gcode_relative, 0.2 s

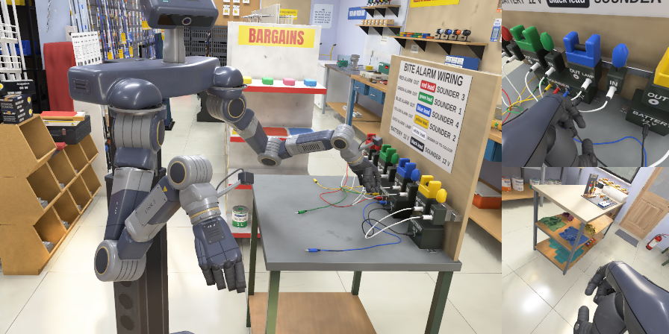R 423 -344 184, 19 18 -97, 70 -71 0, 8, tips 17 30 106, 18 63 108, 7 44 74, -10 40 66, -21 39 60. L 555 424 126, 40 -23 -89, -22 -96 15, 8, tips 17 -30 106, 18 -64 108, 6 -44 74, -10 -41 66, -22 -39 60. Base. Camera 722 -942 661, -40 85 -33, 90 44 5

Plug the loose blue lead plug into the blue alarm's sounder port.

T1 G91 G1 X0.0 Y0.0 Z0.0 A0.0 B0.0 C0.0 S8.4
T2 G91 G1 X-5.3 Y-13.7 Z-4.9 A0.2 B-0.6 C-8.0 S8.6
